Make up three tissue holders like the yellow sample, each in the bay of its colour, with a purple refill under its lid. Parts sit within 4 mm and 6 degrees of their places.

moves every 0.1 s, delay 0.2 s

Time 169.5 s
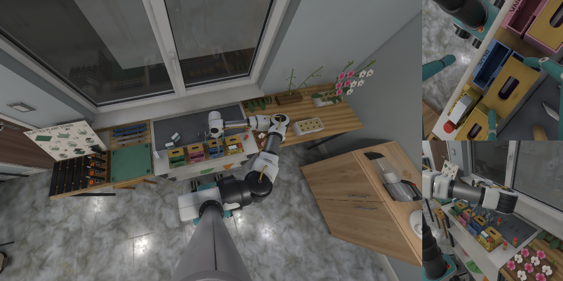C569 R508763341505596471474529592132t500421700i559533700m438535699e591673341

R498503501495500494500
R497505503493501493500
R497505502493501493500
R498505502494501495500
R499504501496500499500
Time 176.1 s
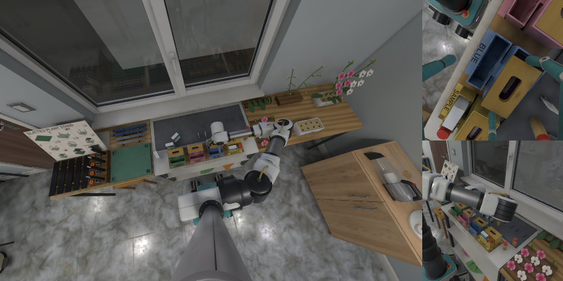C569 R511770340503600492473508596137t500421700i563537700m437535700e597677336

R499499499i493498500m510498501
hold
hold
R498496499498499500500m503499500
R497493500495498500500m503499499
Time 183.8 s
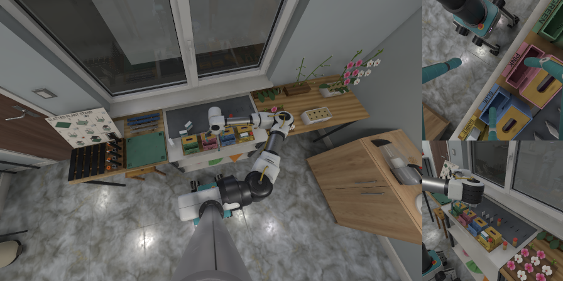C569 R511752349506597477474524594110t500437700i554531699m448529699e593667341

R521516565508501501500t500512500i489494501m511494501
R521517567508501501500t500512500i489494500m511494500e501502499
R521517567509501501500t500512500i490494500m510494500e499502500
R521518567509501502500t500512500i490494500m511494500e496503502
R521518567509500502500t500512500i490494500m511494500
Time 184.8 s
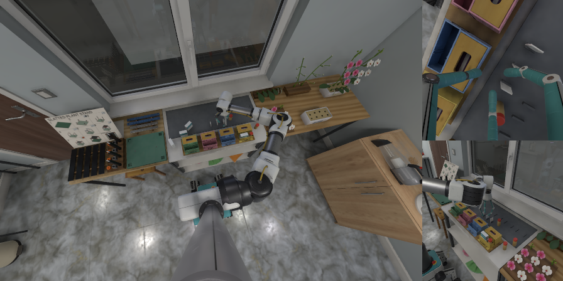C569 R524765397501600495476505597036t500475700i522513700m481511700e590671341

R505513516504500501500t500506500i495497500m503498500
R502507507t500503499i497498499m504497499
Rt500509497i492495496m510494496
Rt500502499i498498499m502499499
Rt500499501i501501501m497502501
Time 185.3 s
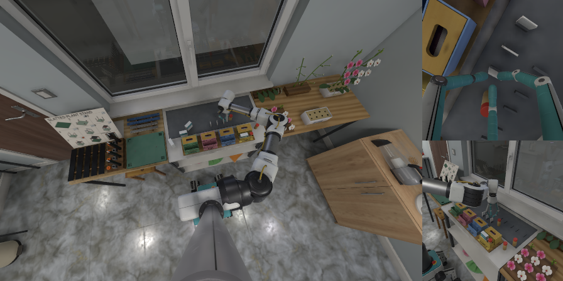C569 R527771406500600500476500597013t500486698i512507698m490505699e589673342

Rt500497502
Rt500493500i503502501m496502501
Rt500494500
Rt500494500
Rt500493501
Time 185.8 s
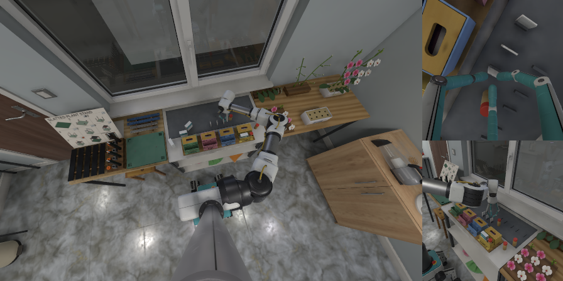C569 R527771406499600500476500597021t500480699i513508699m487508699e589674342

Rt500493500
Rt500493500
Rt500493500
Rt500492500
Rt500492500
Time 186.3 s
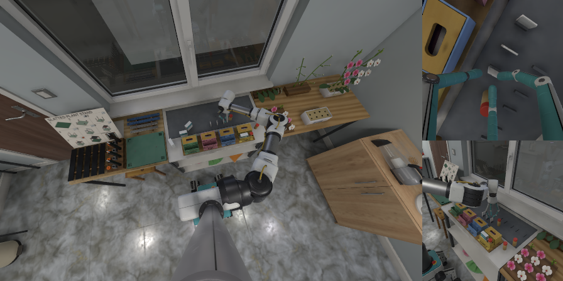C569 R527771406499600500476500597028t500470699i514508699m486508699e589674342

hold
hold
hold
R498506498
R498513497
R497519497500500499500e494506501
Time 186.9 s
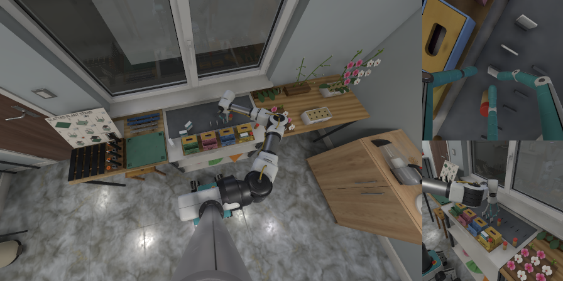C569 R527771406499600500476500597033t500462699i514508699m486508699e589674342

R498519497
R499516498
R499513499
hold
R499504499
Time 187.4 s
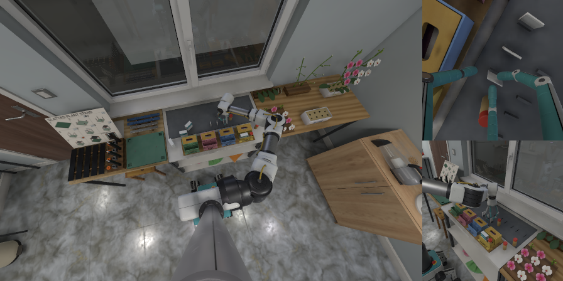C569 R526778405500600500476500597033t500462699i514508699m486508699e587676342

hold
hold
hold
Ri494496499m507496499
hold
Ri494496499m507496499
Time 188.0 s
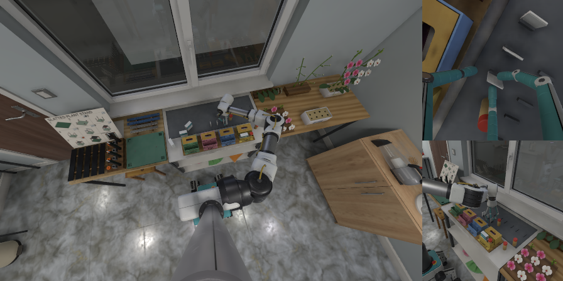C569 R526779405500600500476500597028t500462699i511506699m490506699e586677342

Ri494497499m506497499
Ri494497499m506497499
Ri494498499m507497498
Ri493498499m509497497
Ri492499498m510498496
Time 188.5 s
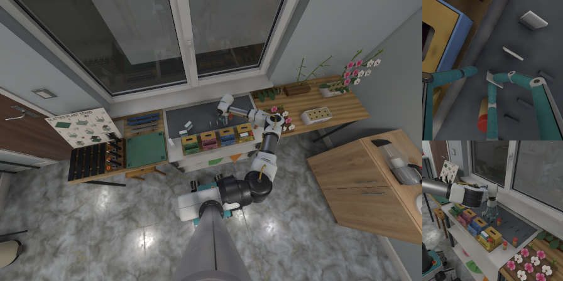C569 R526779405500600500476500597022t500462699i507503699m494502699e586677342

Ri490499498m512498496
Ri488500496m512499495
Ri487500496m513500496
hold
hold
R499489499
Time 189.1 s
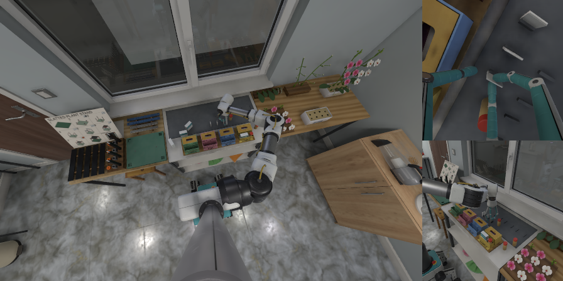C569 R526779405500600500476500597021t500462699i507503699m495503699e586677342

R500477498
R501460493501500500500
R504448484
R509445468502500501500
R514450452503500501500e548476474
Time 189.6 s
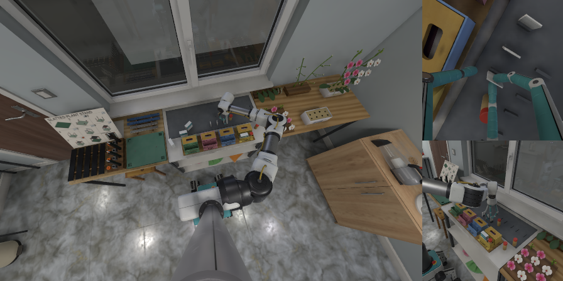C569 R527770404500600501476499597021t500462699i507504699m495503699e590673341

R518462437503499501500
R520473429503499502500
R521483424
R522492424502500502500
R519500432502500501500
